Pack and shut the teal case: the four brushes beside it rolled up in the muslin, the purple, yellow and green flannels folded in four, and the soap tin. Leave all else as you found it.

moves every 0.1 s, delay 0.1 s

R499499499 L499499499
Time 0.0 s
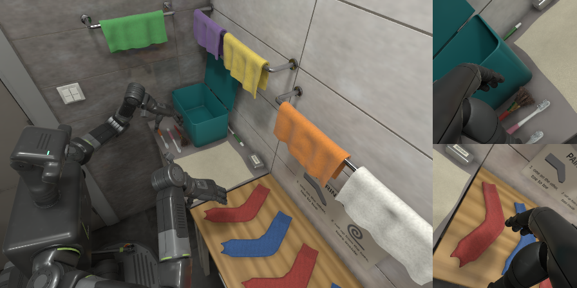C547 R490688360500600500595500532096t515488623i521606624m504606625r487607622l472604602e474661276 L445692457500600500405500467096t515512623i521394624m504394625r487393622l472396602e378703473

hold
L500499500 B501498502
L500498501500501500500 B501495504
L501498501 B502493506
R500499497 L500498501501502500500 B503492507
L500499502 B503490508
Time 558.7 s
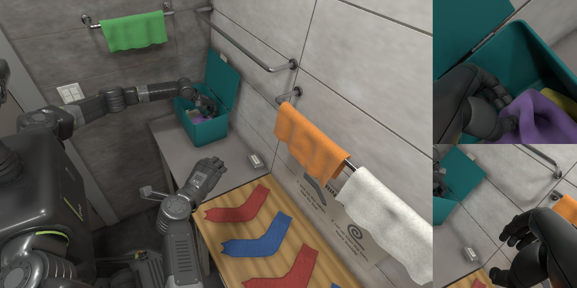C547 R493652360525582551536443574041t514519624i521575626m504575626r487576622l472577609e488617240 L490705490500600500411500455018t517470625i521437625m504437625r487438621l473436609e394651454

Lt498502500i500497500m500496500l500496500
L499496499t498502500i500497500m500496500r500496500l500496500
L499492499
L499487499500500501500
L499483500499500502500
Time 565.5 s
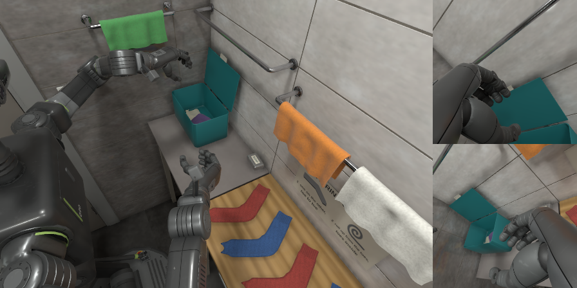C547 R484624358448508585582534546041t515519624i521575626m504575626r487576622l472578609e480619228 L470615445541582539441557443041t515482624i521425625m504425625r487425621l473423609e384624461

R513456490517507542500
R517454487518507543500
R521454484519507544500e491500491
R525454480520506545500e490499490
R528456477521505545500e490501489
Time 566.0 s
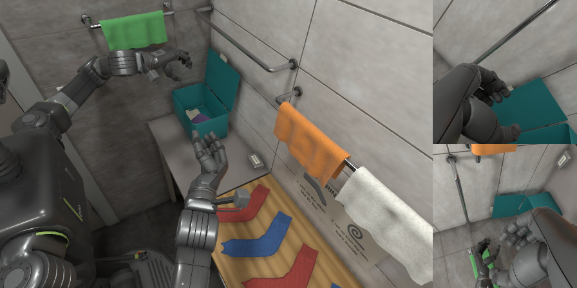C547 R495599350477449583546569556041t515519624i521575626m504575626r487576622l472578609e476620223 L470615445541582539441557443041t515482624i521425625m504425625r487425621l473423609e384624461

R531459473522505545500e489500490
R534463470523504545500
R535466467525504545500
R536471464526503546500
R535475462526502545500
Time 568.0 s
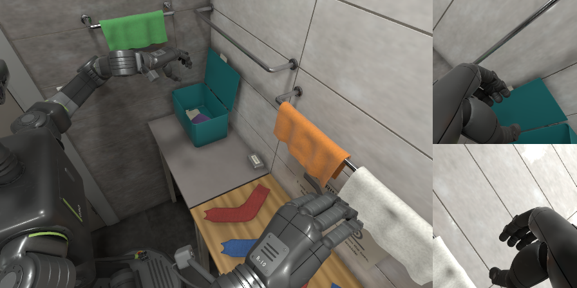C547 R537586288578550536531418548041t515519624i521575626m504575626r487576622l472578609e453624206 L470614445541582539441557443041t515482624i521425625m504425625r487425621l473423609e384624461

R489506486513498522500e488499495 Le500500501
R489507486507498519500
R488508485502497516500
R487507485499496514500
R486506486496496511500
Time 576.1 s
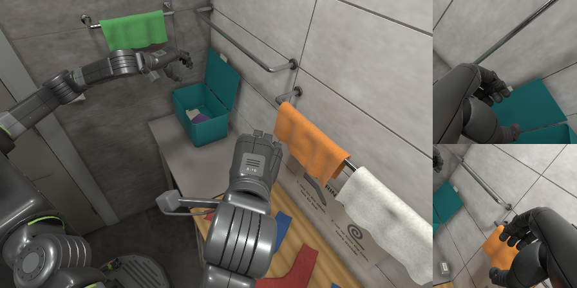C547 R514595330513582556519443580041t515519624i521575626m504575626r487576622l472578609e483626237 L471615445541582540441557443041t515482624i521425625m504425625r487425621l473423609e366622431

L521499482500505500500e516495492 B500500524
L521499482500505500500 B500500524
L520498483500506499500 B500500524
L520499482500506500500 B500500524
L520499483500505500500 B500500524
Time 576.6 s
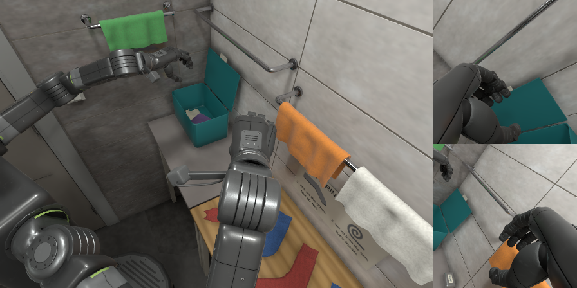C547 R513595343508582557512443581041t515519624i521575626m504575626r487576622l472578609e491626247 L471615445541582540441557443041t515482624i521425625m504425625r487425621l473423609e364621426

L520499483500505500500 B500500523
L520499483500505499500 B500500523
L519499483500505499500 B500500522
L518499484500505499500 B500500522
L518499484500505500500e514494492 B500500522
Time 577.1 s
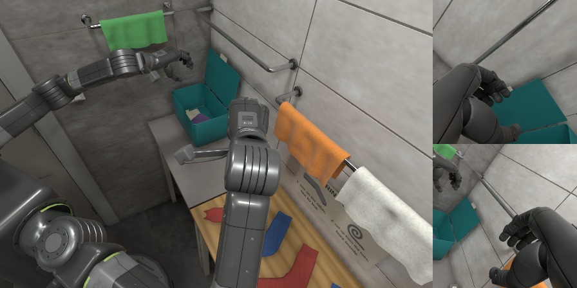C547 R510595355503582557504443582041t515519624i521575626m504575626r487576622l472578609e497626257 L471615445541582540441557443041t515482624i521425625m504425625r487425621l473423609e363620421

L517499484500504500500 B500500521
L517498485500504500500 B500500521
L517499485500505500500 B500500520
L516498486500505500500 B500500519
L515499486500504499500 B500500518
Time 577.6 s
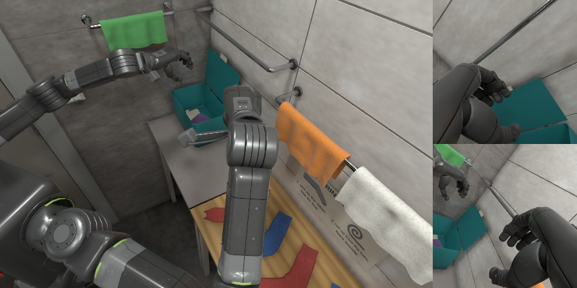C547 R507595365498582557498443582041t515519624i521575626m504575626r487576622l472578609e501625267 L471615445541582539440557443041t515482624i521425625m504425625r487425621l473423609e362618416

L514499486500504499500 B500500518
L513499488500503500500 B500500517
L513499488500504500500 B500500516
L513499489 B500500515
L512499489500503499500 B500500514
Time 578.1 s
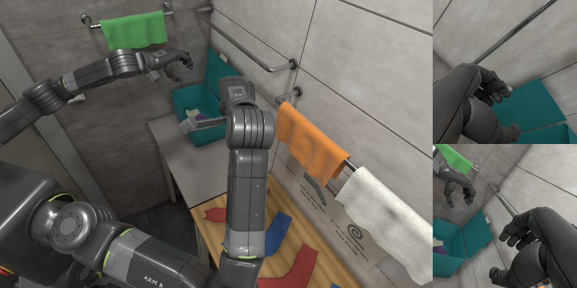C547 R504595374494582557492443581041t515519624i521575626m504575626r487576622l472578609e505625275 L471615445541582539440557443041t515482624i521425625m504425625r487425621l473423609e362618412

L511498490500503500500 B500500513
L510498490500503500500 B500500513
L509498491500503500500 B500500512
L508499492 B500500511
L507499492500502499500 B500500510
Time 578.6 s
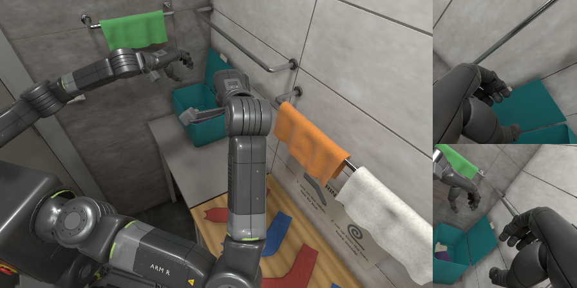C547 R501595380491582557488443581041t515519624i521575626m504575626r487576622l472578609e507625281 L471615445541582539440557443041t515482624i521425625m504425625r487425621l473423609e362618409

L506499493500502499500 B500500509
L506499494500502500500 B500500508
L505499494500502500500e507496496 B500500507
Re500501500 L504499495e504496497 B500500505
L502499497500501500500 B500500504
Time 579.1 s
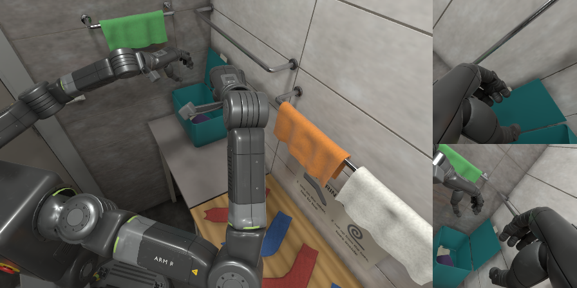C547 R499595384490582557486443581041t515519624i521575626m504575626r487576622l472578609e508626286 L471615444541582539441557443041t515482624i521425625m504425625r487425621l473423609e362617408

L502498497 B500500504
L501500498
L500499498 B500500502
hold
hold
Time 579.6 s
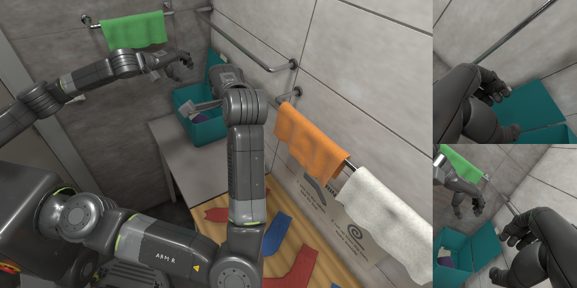C547 R499595386489582556485443580041t515519624i521575626m504575626r487576622l472578609e508626287 L471615444541582539441557443041t515482624i521425625m504425625r487425621l473423609e362616407

hold
B504503500
B514511500
B526521500
B535527500
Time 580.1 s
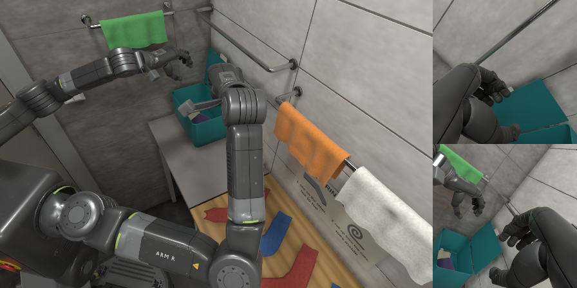C547 R496595389489581557485442580041t515519624i521575626m504575626r487576622l472578609e505625294 L469614448541582540440557444041t515482624i521425625m504425625r487425621l473423609e358617414

B537529501
B531525501
B521517500
hold
hold
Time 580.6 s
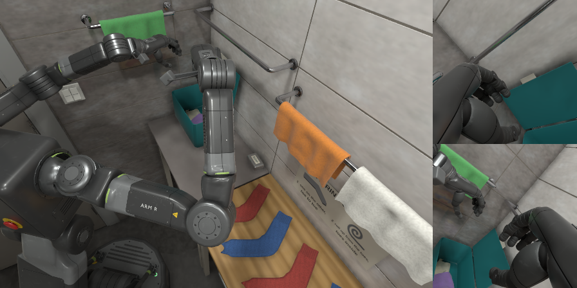C547 R486595411489582556485443581041t515519624i521575626m504575626r487576622l472578609e497626309 L459615469541582539441557442041t515482624i521425625m504425625r487425621l473423609e351616429

hold
hold
hold
hold
hold
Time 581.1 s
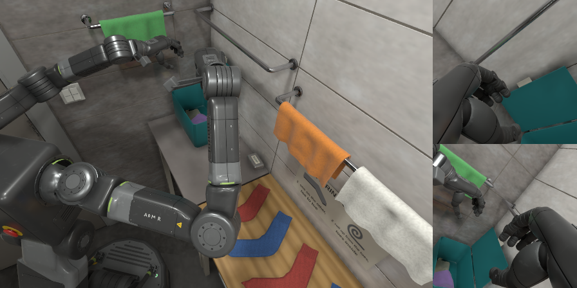C547 R488595408489582556485443580041t515519624i521575626m504575626r487576622l472578609e498625309 L460615467541582539441557443041t515482624i521425625m504425625r487425621l473423609e351617429

hold
hold
hold
hold
R495495508500499500500 L492494500500497500500e497491500
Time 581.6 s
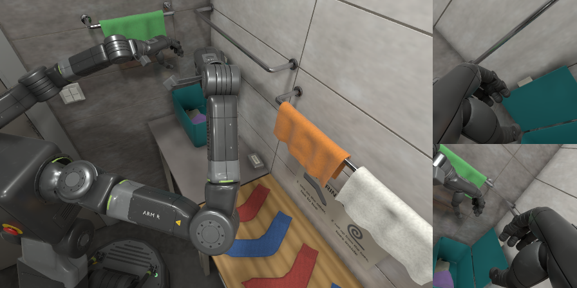C547 R488595407489582557485442580041t515519624i521575626m504575626r487576622l472578609e498626309 L461615466541582539441557443041t515482624i521425625m504425625r487425621l473423609e351616429

R492491516499498499500 L487489499500494499500e493482501
R490487526499496499500 L481481497501490499500e491473500
R489484531499495500500 L477478497501486499500e490467497
R488482534499494500500 L475475495502485500500e492460493
R488481534499494499500 L475474495502485500500e493459490
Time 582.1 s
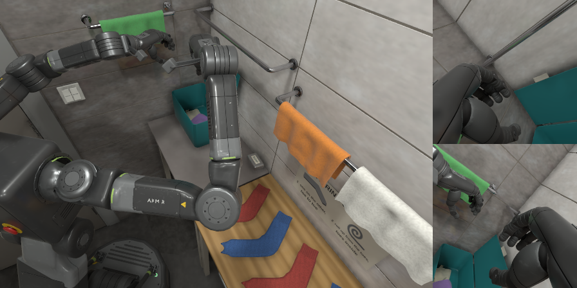C547 R484589420485583554479444580041t515519624i521575626m504575626r487576622l472578609e501619323 L452606466534581548453559434041t515482624i521425625m504425625r487425621l473423609e346603429

R487481535500494499500 L475474495501485499500e494457486
R487481535500495499500 L474474496501484499500e495458483
R486481535500495499500 L473474495501484500500e497463482
R486481534499495500500 L474475495501485500500e500473484
R485484535499495500500 L475477497501486500500e501481487
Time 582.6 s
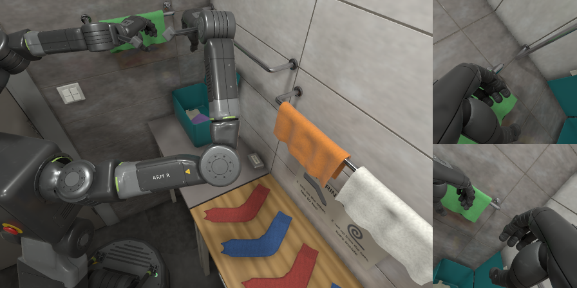C547 R478580438481584551471445578041t515519624i521575626m504575626r487576622l472578609e500610344 L439594464521579557473561426041t515482624i521425625m504425625r487425621l473423609e342584422

R484487535500495499500 L476480499501487500500
R481490535500496499500 L478483501501488500500
R479493534500497500500 L478485503500489500500
R478495534500497500500 L478486504500490500500
R479495534501497500500 L478486504500490500500
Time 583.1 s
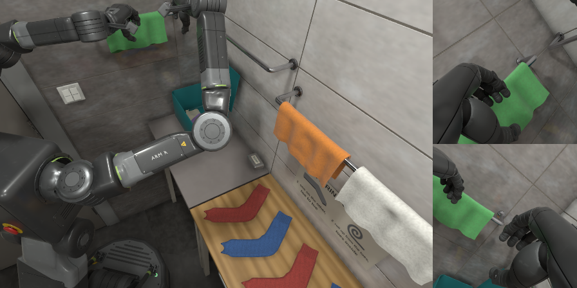C547 R469576456477584548465447577041t515519624i521575626m504575626r487576622l472578609e494603362 L428586466509579561488562422041t515482624i521425625m504425625r487425621l473423609e341579419

R478495535501497500500 L478487504500490500500
R478494535500497500500 L478487504500490500500
R479494534500497499500e479486528 L478487504500490500500
R478494534500496499500 L478486504500490500500
R478494534 L478486504500490500500
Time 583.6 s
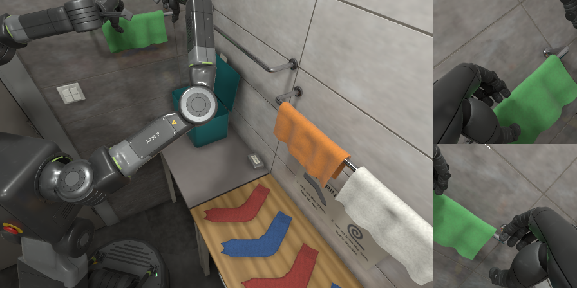C547 R459574475475585547460447574041t515519624i521575626m504575626r487576622l472578609e483597378 L417579468499579561502561421041t515482624i521425625m504425625r487425621l473423609e340576417

R478495534500497500500 L478487503500490501500
R479494534501497500500 L478487504500490501500e500493493
R480495533501496500500 L479488504500491500500e500493493
R482499528 L482493506501492500500
R484504523500498499500 L485499507501494500500
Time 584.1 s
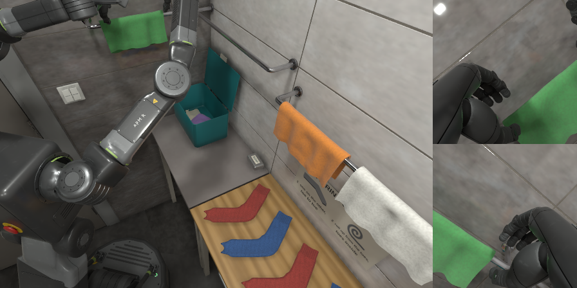C547 R450572492471585545455447572041t515519624i521575626m504575626r487576622l472578609e465590393 L407574471488579560515562423041t515482624i521425625m504425625r487425621l473423609e339573415

R488510516 L491507509
R491513511 L495512510500499500500
R495513507 L497512509
R496510504 L498508506
L497504502
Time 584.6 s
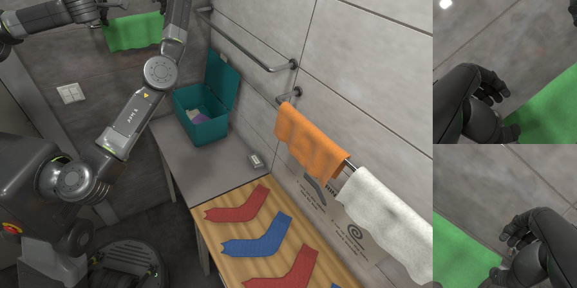C547 R446578498472585545454447572041t515519624i521575626m504575626r487576622l472578609e461592397 L405579476487579560517562423041t515482624i521425625m504425625r487425621l473423609e338575417

hold
L497499499
hold
hold
hold
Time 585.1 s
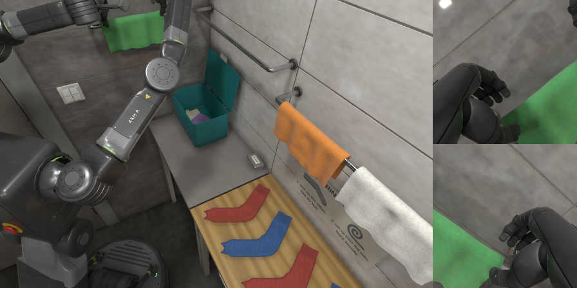C547 R446579498472585545454447572041t515519624i521575626m504575626r487576622l472578609e461593397 L404580476487579560517562423041t515482624i521425625m504425625r487425621l473423609e338575418

L498499499
R497499497 L497499499
L496499499
hold
hold
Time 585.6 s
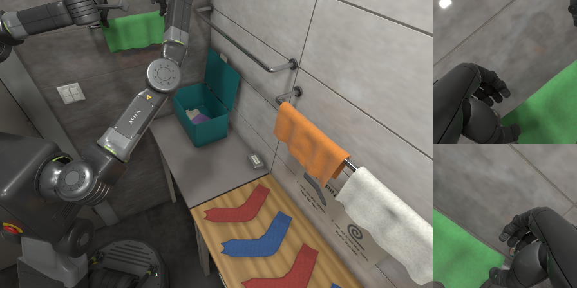C547 R446579498472585545454447572041t515519624i521575626m504575626r487576622l472578609e462593397 L404580477487579560517562423041t515482624i521425625m504425625r487425621l473423609e337575418

hold
R497499500 L499499501
R495500502 L498499503t500499500
R493500504 L497500506
R491501506i500499500m500499500r500499500l500499500 L496500508m500501500r500501500l500501500
R491501506 L496500508i500501500
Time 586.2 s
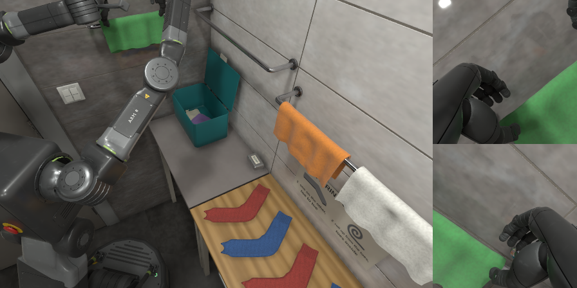C547 R444579500472585545454447572041t515519624i521575626m504575626r487575622l472577609e459592398 L404580479487579560517562423040t515481624i521425625m504426625r487425621l473423609e337576419

R492501506 L497500507
R494501504t500501500 L497500506
R495501503 L497501504
R496501502500501500500 L497501503
R496501502 L497501502
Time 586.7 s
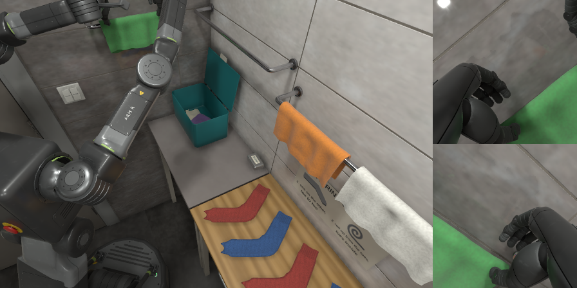C547 R442580503472585545455447572039t515520624i521574626m504574625r487575622l472577609e455591400 L403581482487579560517562423040t515481624i521426625m504426625r487426621l473424609e337577420

R497501501 L497500502
R497501500 L497500501
hold
hold
hold
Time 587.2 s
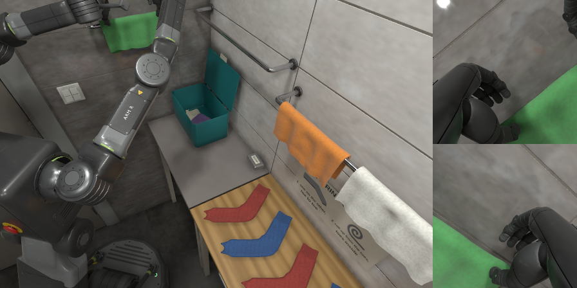C547 R441581504472585545455447572039t515520624i521574626m504574625r487575622l472577609e454592401 L402581483487579560517562423040t515481624i521426625m504426625r487426621l473424609e337578420

hold
hold
R498499499
hold
L497499499
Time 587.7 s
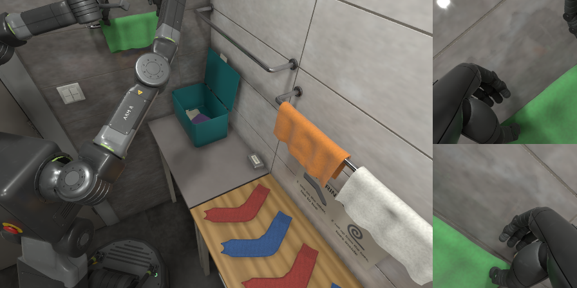C547 R441581504472585545455447572039t515520624i521574626m504574625r487575622l472577609e453591401 L402581483487579560517562423040t515481624i521426625m504426625r487426621l473424609e337578420

hold
hold
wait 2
R497500498 L498499500
R496501499501499500500 L498499500500500499500
L498499500
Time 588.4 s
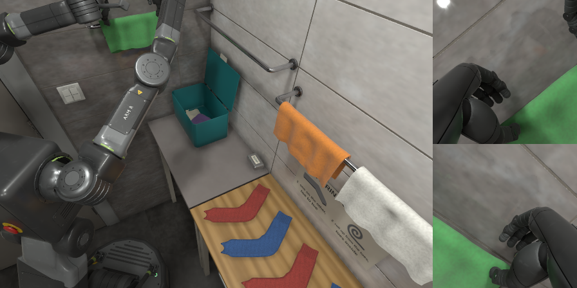C547 R441582504472585545455447572039t515520624i521574626m504574625r487575622l472577609e454592401 L402581484487579560517562423040t515481624i521426625m504426625r487426621l473424609e336578420

hold
hold
Rt501500500
hold
hold
L498500499
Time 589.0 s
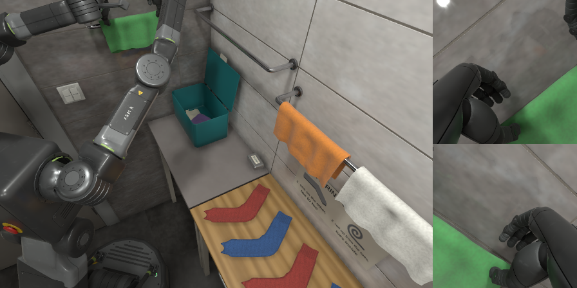C547 R441582504471585545454447571039t515520624i521574626m504574625r487575622l472577609e454592401 L402581484487579560517561423040t515481624i521426625m504426625r487426621l473424609e336578420

R498500498 L498501499
R498501498499500500500 L498502499
R499502498t500499500 L498502499t501499501
R499502498 L498503499500500501500
R499502498 L498503499
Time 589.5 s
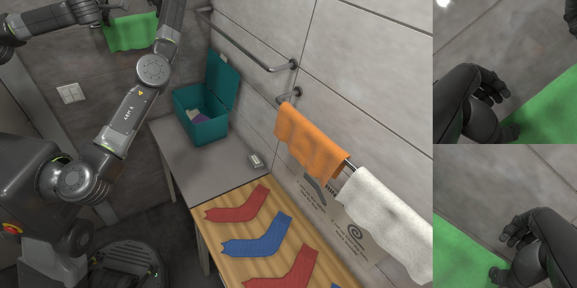C547 R441582504471585544454447572040t515519624i521574626m504574625r487575622l472577609e455593401 L402582483487579560517562423040t515481625i521426625m504426625r487426621l473424609e336578421

R499503498 L498503500
R498503499t500501500 L498503500t499498500
R498503499 L498503500t499498499
R498502499 L497503500
R498502499 L497503501t499498499
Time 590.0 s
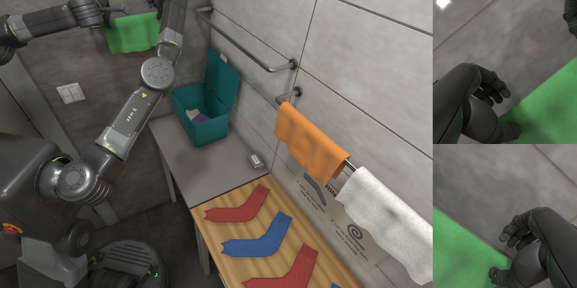C547 R441584504471585544454447572040t515519624i521574626m504574625r487575622l472577609e457595401 L402584483487579560517562423040t516481625i521426625m504426625r487426621l473424609e336579421

R497502499 L497502501
R497501499 L497502500
R498501499 Lt499497500e500498499
R498500499 L498500499
Lt499497500
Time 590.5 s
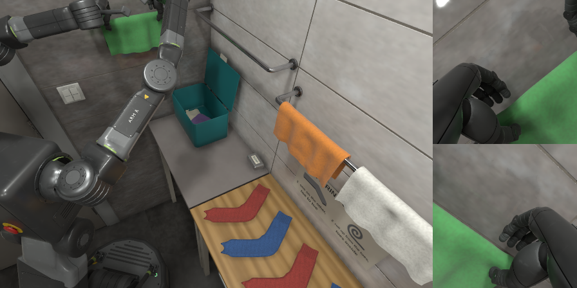C547 R441586504471585544455447572039t515520624i521574626m504574625r487575622l472577609e458596401 L402586484487579560517562423040t515482625i521426625m504426625r487426621l473424609e335579421

Lt499496499
hold
hold
hold
L498498499t500496500
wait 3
R498499498i500499500r500498500l500498500 L498499499r500501500l500501500
Rt500503500i500497500m500497500r500497500 Lt500495500i500502500m500503500r500503500l500502500
R499500497t500504500i500498500m500499500r500494500l500494500 L499500498t501495499m500501500r500506500l500506500
R499501496t500507499i500497499m500498499r500494500l500494500 L499500497500500499500t501492499i500503500m500502500
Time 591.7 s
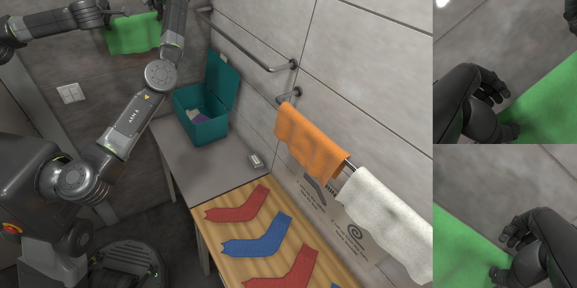C547 R441586504471585544454447572036t515521624i521572625m504572625r487571622l472574609e459596400 L402586484487579560517562423037t515480625i521428625m504428625r487429621l473426609e335579421

R500501496t500504500i500497500m500496500r500498500l500497500 L499501497t500495500i500504500m500503500r500502500l500503500
R500500497t500503500m500498500r500497500l500497500 L499500497t500496500i500501500m500502500r500503500l500503500
R498500497t499500500i500500501r500500499l501500500 L499500498t500498500i500501500m500502500r500501500l500501500
Rt500501500i500499500m500499500r500497500l500497500 L499500498t500497500i500501500r500503500l500503500
R499499498t500506499i500497499m500497500r500497500l500496500 Lt500493498i500504499m500502499r500503500l500503500
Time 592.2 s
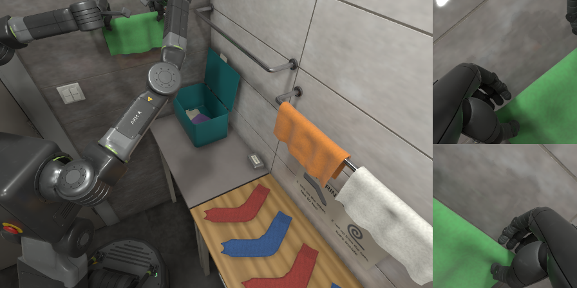C547 R441587503471585544454447572029t515525624i521570626m504570625r487567621l473569609e461598399 L402587483487579560517561423031t515476625i521430625m504431625r487433621l473431609e335579422

R499499498501501500500t500501500i500498500m500499500r500499500l500499500 Lt500498500i500501500m500501500r500501500l500501500
Rt500505499i500496499m500499499r500497500l500497500 Lt500494499i500502500m500502500r500502500l500502500
Rt500498500i500500501m501500500r500503500l500504500 Lt500499500i500500501m500501500r500497500l500497500
Ri500501500
Rt500497501m500500501
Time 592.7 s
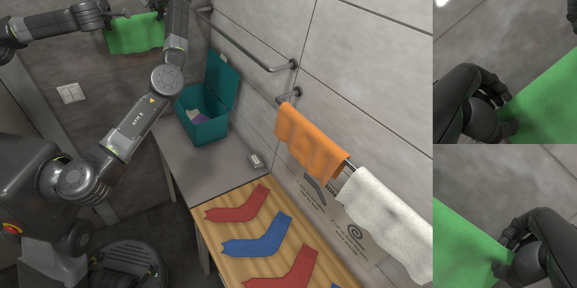C547 R442587502472585545455447572026t515527624i521567626m504568625r487567621l472569609e463598399 L403587483487579560517561423027t515475624i521433626m504433625r487433621l473431609e335579422

Rl500501500
R497498499 L497498499
Rt500501500
hold
L498499499t499497500
